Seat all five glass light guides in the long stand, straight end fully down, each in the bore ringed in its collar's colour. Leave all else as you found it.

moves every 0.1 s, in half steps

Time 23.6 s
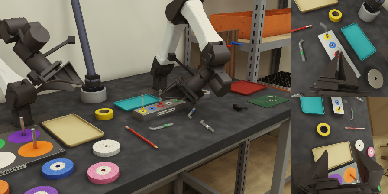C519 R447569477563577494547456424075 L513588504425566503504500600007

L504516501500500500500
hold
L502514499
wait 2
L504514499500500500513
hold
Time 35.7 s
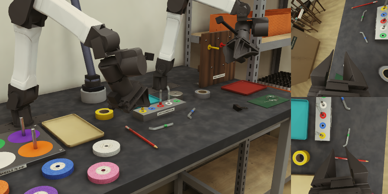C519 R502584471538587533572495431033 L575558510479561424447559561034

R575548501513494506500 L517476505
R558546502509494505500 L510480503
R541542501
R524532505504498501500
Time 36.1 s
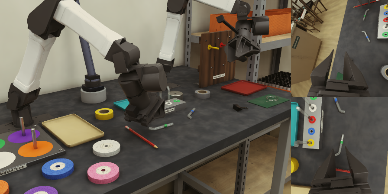C519 R512592470535586537574499432033 L576557510481560423448560560034

R513518504
R510508503502498499500
hold
hold
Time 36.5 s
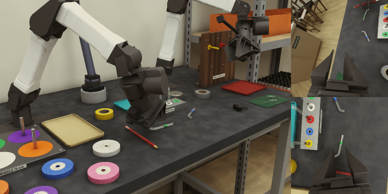C519 R513593470535586538574500433033 L576557510481560423448560560034

R507502504
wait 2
R502516509504504499497
R500532515506506500500
R496546515506506502500
R495548511
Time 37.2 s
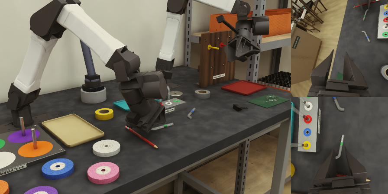C519 R513597471536585538572501430030 L576557510481560423448560560034

R493548509503500503500
R492544506503500505500
R492532506503500505497
hold
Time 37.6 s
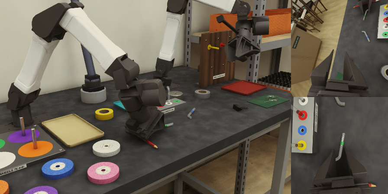C519 R512601472536585538571501430030 L576557510481560423448560560034

hold
R495524505501500504473
hold
hold
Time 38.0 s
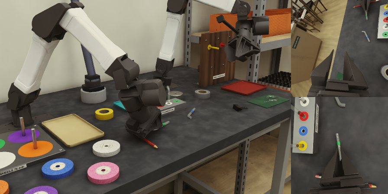C519 R512601472537584539571502430007 L576557510481560423448560560034

hold
hold
R504490509489492501500
R515458521478482498500
R532446542460466495500
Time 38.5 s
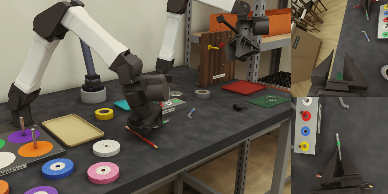C519 R513599475532588535577497436007 L576557511481560423448560560034

R548444557447454489500
R557446564440450485500
R555456563438450484500
R546470565437450488500
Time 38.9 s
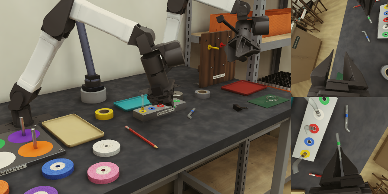C519 R524587487536593508590468471007 L576557510481560423448560560034

R539480567436450492500
R534482570438450493500
R530478571438450493500
R523474571436448492500
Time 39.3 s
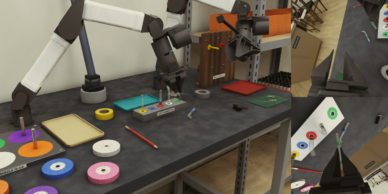C519 R531582500544588482589459518007 L576557510481560423448560560034

R518474570435448494500
R506480566434450498500
R498488564435452500500
R488504555441456504500
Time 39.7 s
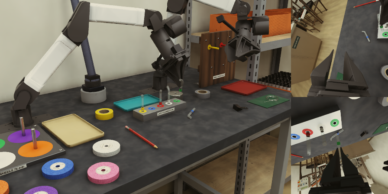C519 R532577513555575463575474560007 L576557510481560423448560560034

R487520544448464506500
R491530533461472505500
R494540519474482505500
R495536511
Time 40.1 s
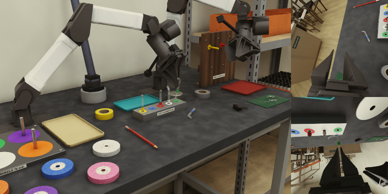C519 R530581518560567457564491576007 L576557511481560423448560560034

hold
hold
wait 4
R504502501503502497500
R506494502510504493500
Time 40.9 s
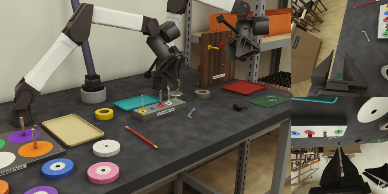C519 R530581518560567457565491576007 L576557510481560423448560560034

hold
R501494504505500495500
R501490502
R500494500
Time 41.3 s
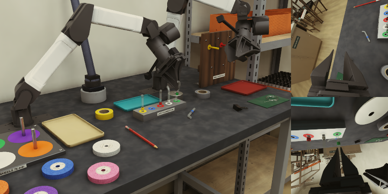C519 R530582519561567458565488575007 L576557510481560423448560560034

R496504499502500499500
R493512494501500502500
R498518493501500504500
R501520490500500506500
R506524487
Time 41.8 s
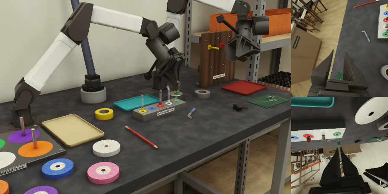C519 R530583518561567458565488575007 L576557511481560423448560560034

R506524487499500504500
R500518492492500498500
R492516500486500490500
R483514501482500484500
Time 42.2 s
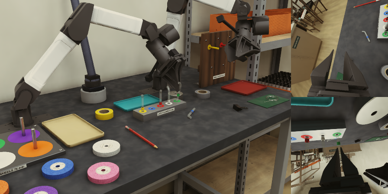C519 R531583519564563456564488576007 L576557511481560423448560560034

R480518503482500482500
R482526503485500487500
R485532502489498495500
R485544502493496504500
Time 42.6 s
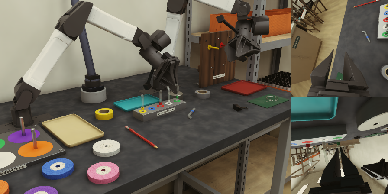C519 R529586520570551450564487576007 L576557511481560423448560560034

R485550500493496509500
R490534497496498507500
R494524498499500504500
R495522503
R496524499499500504500
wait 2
R496522499499500504513
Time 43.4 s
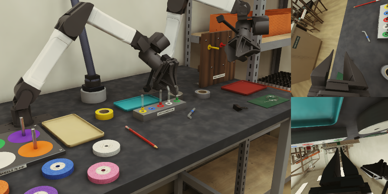C519 R529587520571550450563487576007 L576557511481560423448560560034

hold
hold
hold
R496520501499498504500
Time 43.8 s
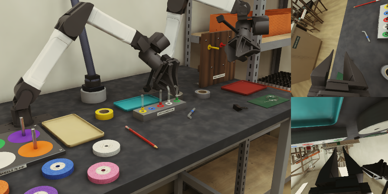C519 R529587520571550450563487576020 L576557511481560423448561560034

R489506509499492502500
R480492519498482501500
R464474531492470500500
R457448540486462498500
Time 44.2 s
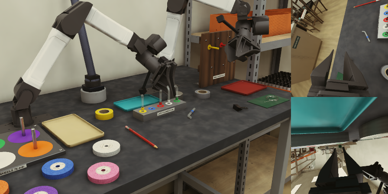C519 R525589522574550455556493583020 L576557511481560423448561560034

R485406525483462493500
R524378496479464492504
R553406467477460506500
R565452446476454524503
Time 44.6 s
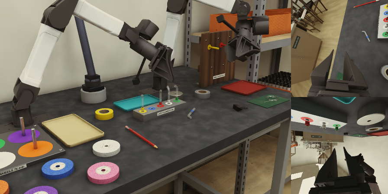C519 R527574522583545468533507594024 L576557511481560423448561560034

R562488430481448536500
R549516429489442545504
R521542433498436549500
R498550441505434549503
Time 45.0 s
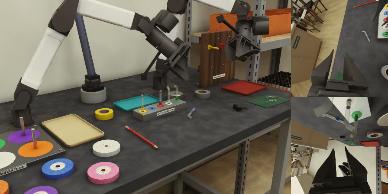C519 R537573509577564496491518598031 L576557511481560423448561560034

R483540451513432541500
R483526458520432533500
R498528464520432516500
R520544468520436504500
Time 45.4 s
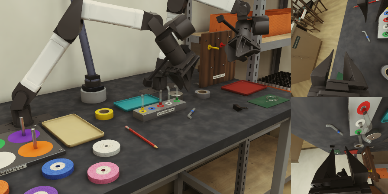C519 R534578501555576534445502584034 L576557511481560423448561560034

R526568476515452500500
R521582485510470503500
R507578490505486504500
R504562495503492503500
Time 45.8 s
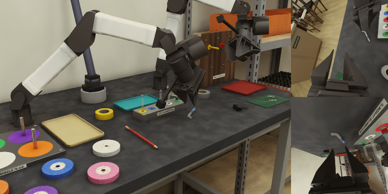C519 R538591498546572552427497568034 L576557511481560423448561560034

R501540498
hold
hold
hold
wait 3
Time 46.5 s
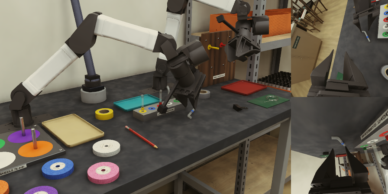C519 R539593498545572553426497567034 L576557511481560423448561560034

R496530507503498505496
R494540515503498505492
R495546511
R495548511
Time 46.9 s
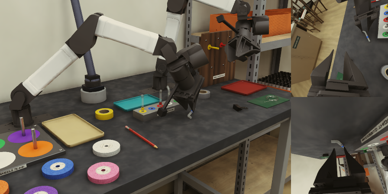C519 R538596499544572554426496567026 L576557511481560423448561560034

R495546511500498506500
R493542510
R494534507500500506500
R495528505501500504474
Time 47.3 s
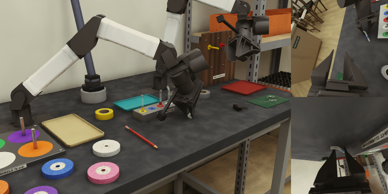C519 R538600500543572554426495567026 L576557511481560422448561560034

hold
hold
hold
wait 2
R493486509494496500500
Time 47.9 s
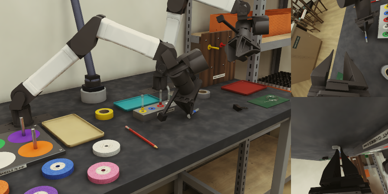C519 R539600500544572554426496567007 L577557511481560422448561560034

R492446512485492496500
R476416518465482492500
R465396521450472486500
R456396515438466482500
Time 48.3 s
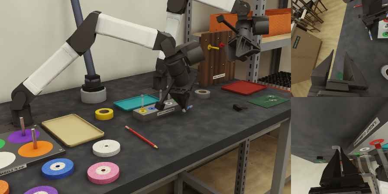C519 R533594502538582543419508558007 L577557511481560422448561560034

R455412498436464484500
R452436478434464490500
R445460466432464497500
R446474457430464503500
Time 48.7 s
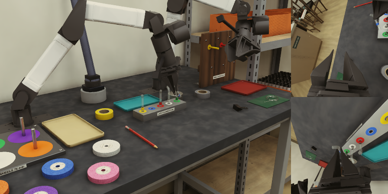C519 R525582500537592513409533527007 L577557511481560422448561560034

R446474455430464505500
R450468465432462505500
R449464475434458506500
R455462491438456505500
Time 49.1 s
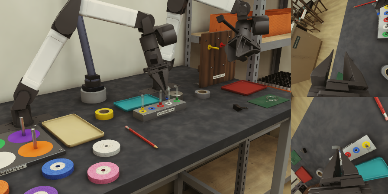C519 R515579493533592479406531487007 L577557511481560422448561560034

R458464502441454504500
R464474517449456502500
R468486526458460501500
R476498526471470498500
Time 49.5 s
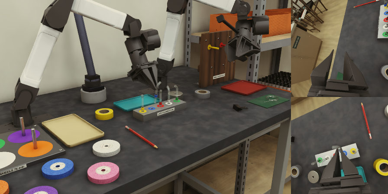C519 R507576496537583458413515452007 L577557511481560422448561560034

R484506520482480497500
hold
R498492506
hold
R501486502
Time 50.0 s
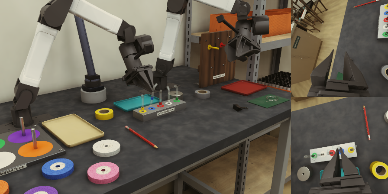C519 R505579498540580455418510444007 L577557511481560422448561560034

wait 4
R499496502498498493500
R499506504496500493500
R497512503497500495500
R501514502499500498500
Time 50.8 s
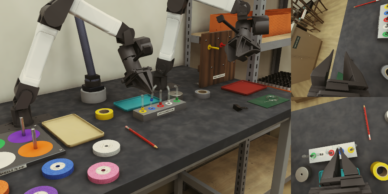C519 R505581498541578454418510444007 L577557511481560422448561560034

R498524499498500501500
R495528496498500506500 L502488501
R496528491
R499528489498500508500
